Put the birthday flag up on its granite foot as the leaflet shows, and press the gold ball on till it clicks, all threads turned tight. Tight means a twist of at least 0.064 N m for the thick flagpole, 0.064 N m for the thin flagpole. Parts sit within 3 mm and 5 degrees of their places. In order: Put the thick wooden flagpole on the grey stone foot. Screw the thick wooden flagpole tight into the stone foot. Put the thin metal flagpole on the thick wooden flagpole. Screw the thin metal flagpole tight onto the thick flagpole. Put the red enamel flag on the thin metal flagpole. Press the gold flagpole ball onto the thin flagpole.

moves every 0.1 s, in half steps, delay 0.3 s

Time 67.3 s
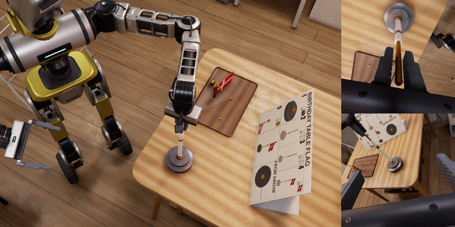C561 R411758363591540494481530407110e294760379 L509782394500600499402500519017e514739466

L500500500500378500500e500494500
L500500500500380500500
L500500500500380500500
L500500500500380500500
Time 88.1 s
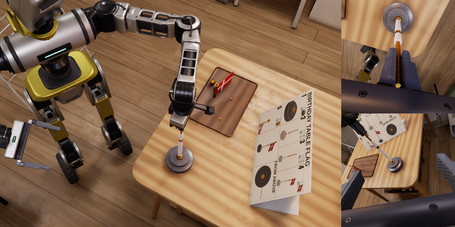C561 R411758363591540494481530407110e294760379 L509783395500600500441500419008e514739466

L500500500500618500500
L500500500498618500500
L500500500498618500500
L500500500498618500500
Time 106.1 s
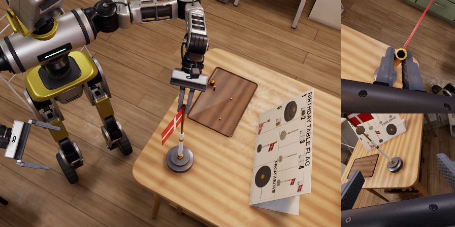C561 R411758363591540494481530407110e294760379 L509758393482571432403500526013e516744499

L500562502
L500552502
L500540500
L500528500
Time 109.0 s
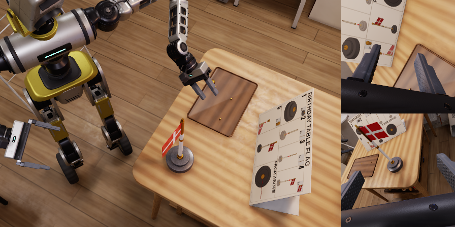C561 R411758363591540494481530407110e294760379 L539797438562565455432573512052e501738531

L519562579487482528500
L513558571484484533500
L509552564481486534500
L506548559479486536500
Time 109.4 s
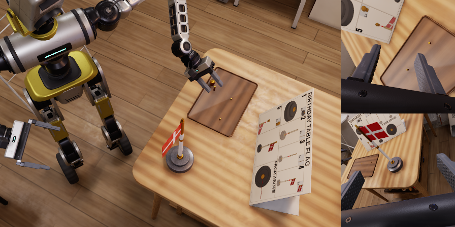C561 R411758363591540494481530407110e294760379 L546811456562569462425566498052e496734537

L504548559478486538500
L506546559476486537500
L507544555475488535500
L507546553475488533500
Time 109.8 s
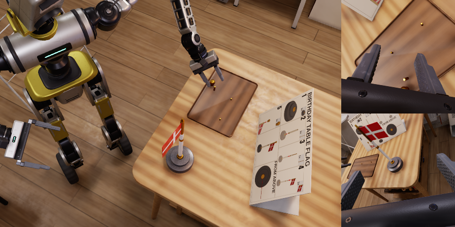C561 R411758363591540494481530407110e294760379 L548822470547577457412543481052e494730538

L505550553475488533500
L503552546478490530500
L501550531485494519500
L500536515493496511500
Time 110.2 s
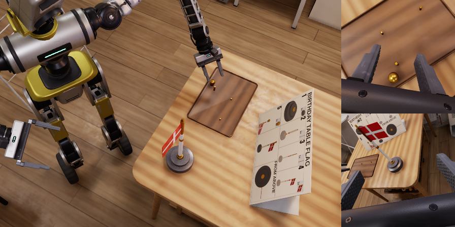C561 R411758363591540494481530407110e294760379 L549832482532579447407515467052e501728530

L501516504
L500504502500500500500
hold
hold
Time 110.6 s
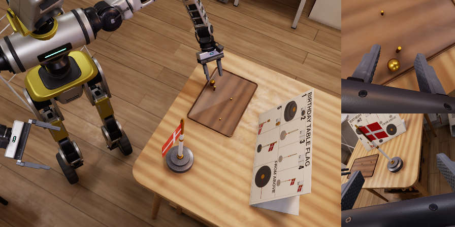C561 R411758363591540494481530407110e294760379 L550841488524577441408499462052e504735527

L498522500500500500494
L496544501
L498554501
L500550502
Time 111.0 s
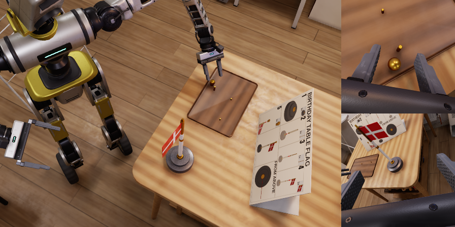C561 R411758363591540494481530407110e294760379 L550842488524577441408500462050e504736526

L498538500
L498526500
L500514502
hold
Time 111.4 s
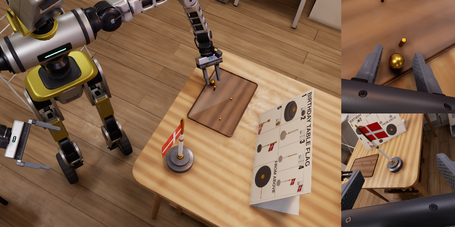C561 R411758363591540494481530407110e294760379 L549852488524576440407499462046e506745524

hold
L500500500500500500460
L502500500500500500460
L502500500500500500462
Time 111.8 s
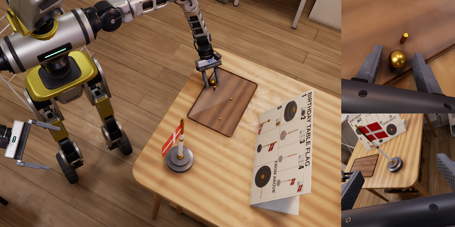C561 R411758363591540494481530407110e294760379 L549855488524577440408500462046e507747523

hold
hold
hold
L500472500
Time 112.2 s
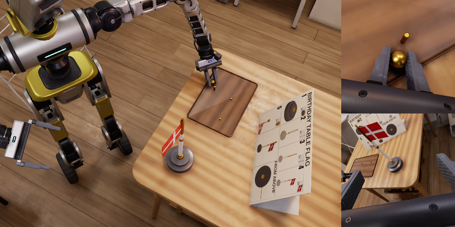C561 R411758363591540494481530407110e294760379 L549855488524577440408500462023e507747523

L499440498
L492412490e478422530
L483402477500498500500e469416533
L468406461500496500500
L456416444500496500500
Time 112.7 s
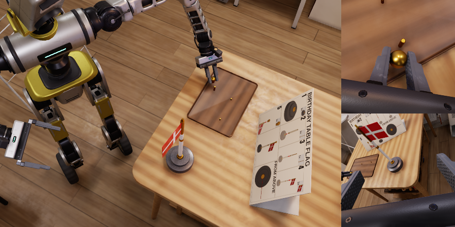C561 R411758363591540494481530407110e294760379 L549844487524577441408500462023e504737527

L449424434498496501500
L447426431498494501500
L447428431500494500500
L447426431500494500500
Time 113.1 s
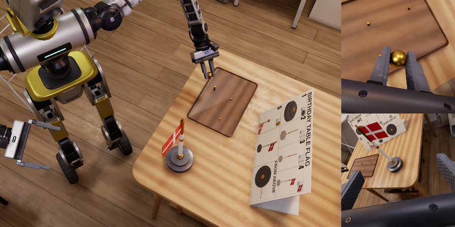C561 R411758363591540494481530407110e294760379 L540825477527577442409500459023e497721532

L450428430500494502500
L452428428498494501500e479484509
L455428425500494500500
L459428424500494500500
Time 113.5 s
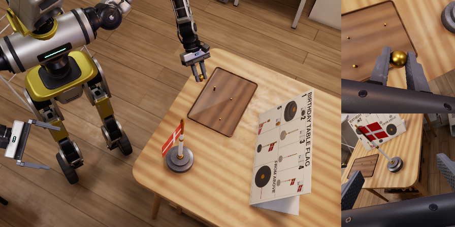C561 R411758363591540494481530407110e294760379 L529810462529577443411500454023e489715537

L462428422500494500500
L466428419498494500500
L469428418498494500500
L473430419500496500500
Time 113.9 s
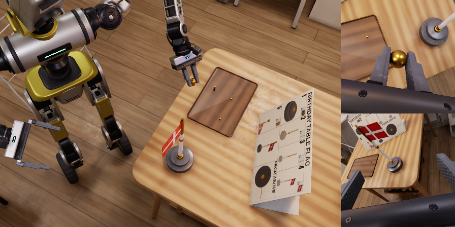C561 R411758363591540494481530407110e294760379 L520794446532577445414500450023e489714536

L478434424500496500500
L481440429500494500500
L485444435498494500500
L488448441498494500500e559636397
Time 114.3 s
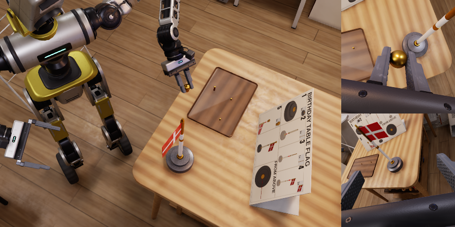C561 R411758363591540494481530407110e294760379 L514779429534577446415500447023e500725530

L487452443500494500500e546612382
L485452436e534580364
L480448423500496498500e523546349
L478462424500496498500
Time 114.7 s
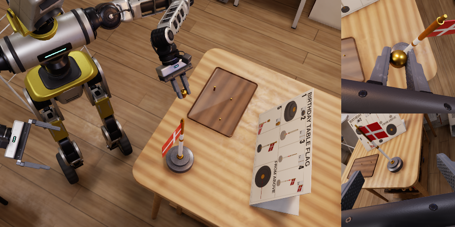C561 R411758363591540494480530407110e294760379 L511768416536577447418499443023e512751510

L478488439500496498500
L484506463500498500500
L494506484
hold
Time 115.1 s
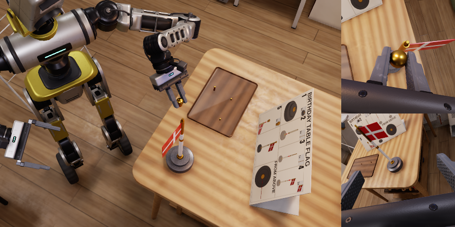C561 R411758363591540494480530407110e294760379 L507761401538577448419500441023e515758483

hold
L512504484
L524506471
L524510471
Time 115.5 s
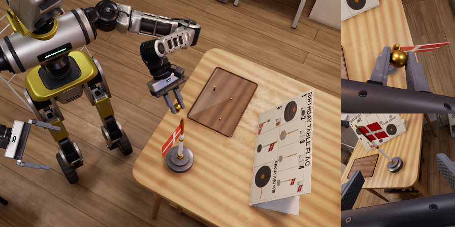C561 R411758363591540494481530407110e294760379 L506761399538577448420500441023e515758480

L516512479
L507514489
L503514497
L500512500
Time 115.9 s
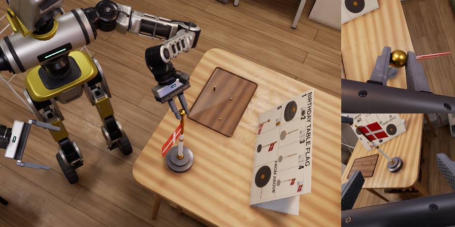C561 R411758363591540494481530407110e294760379 L510763394538577448419499441023e515759478

L500510500
L500506500
hold
hold
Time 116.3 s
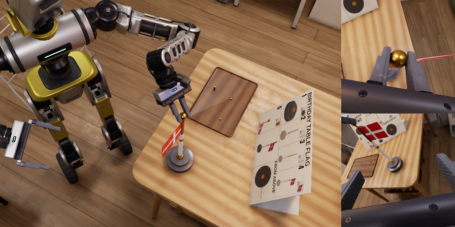C561 R411758363591540494481530407110e294760379 L511766393538577448419500441023e514761479

L500506500
L500512500
L500516500
L500518500
L500522500
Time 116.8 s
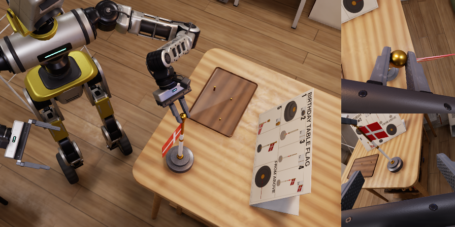C561 R411758363591540494481530407110e294760379 L511767393538577448419500441023e514761479

L500528500
L500530500
L500532500
hold
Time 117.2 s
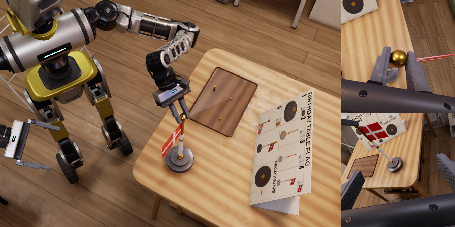C561 R411758363592540494481530407110e294760379 L511768393539575447420499441023e514762481

hold
L500524500
hold
L500522500
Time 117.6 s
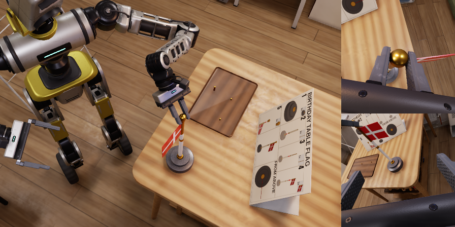C561 R411758363592540494481530407110e294760379 L511769393539575446420499441024e514762481

L500518500
L500512500
L500506500
L500500500
L500498500
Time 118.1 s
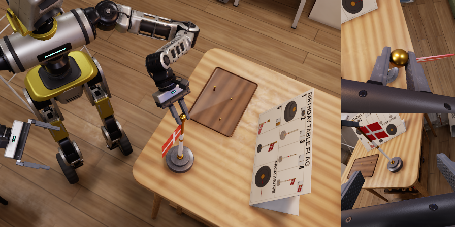C561 R411758363591540494481530407110e294760379 L510769393538575447420499441023e514762481

L500498500502500500537
L500498502500500500500
hold
L500500500
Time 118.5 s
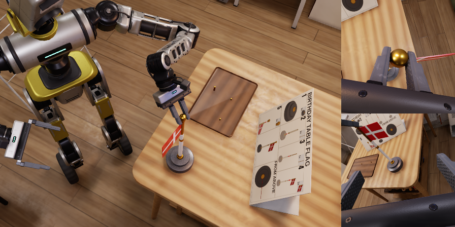C561 R411758363591540494481530407110e294760379 L511769393538577448420499441027e514762480

L498496501
L494478509
L487456519500500500540
L479438534500500500540
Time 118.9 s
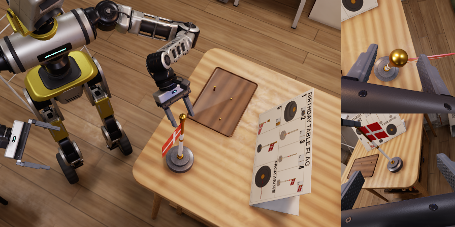C561 R411758363591540494481530407110e294760379 L510769394538577448420499441060e514762480

L471430549500500500540e510448511
L469440568500500500514e512432544
L469456583e508430574
L470468587e500450574
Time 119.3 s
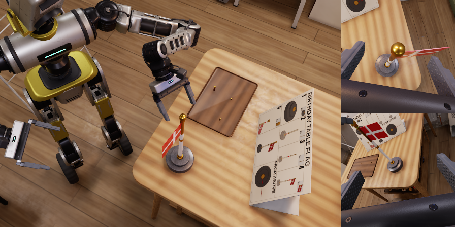C561 R411758363591540494481530407110e294760379 L506757400538576448419499441104e516755481

L471472583
L477478566
L485486546
L492494523
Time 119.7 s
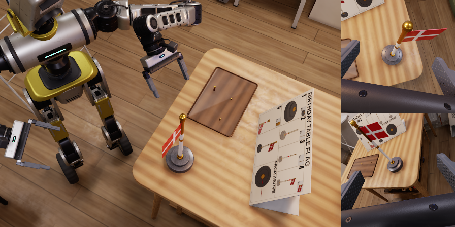C561 R411758363591540494481530407110e294760379 L499749418538576448420499441110e516744495

hold
hold
hold
hold
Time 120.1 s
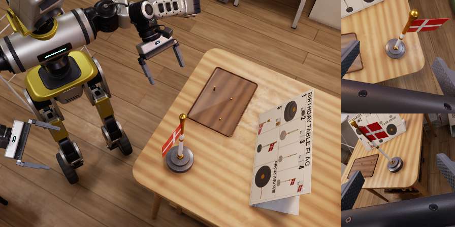C561 R411758363591540494481530407110e294760379 L497746424538576448419499441110e516743500

hold
L500500500
hold
hold
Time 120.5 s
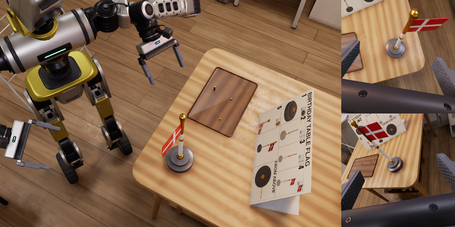C561 R411758363591540494481530407110e294760379 L497747424538577448419499441110e516743500

hold
hold
hold
hold
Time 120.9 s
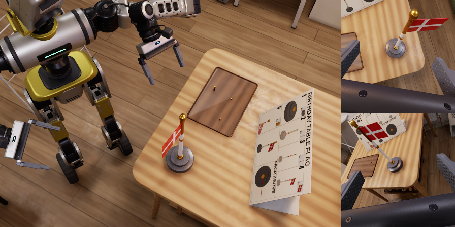C561 R411758363591540494481530407110e294760379 L497747424538577448419499441110e516743500

done
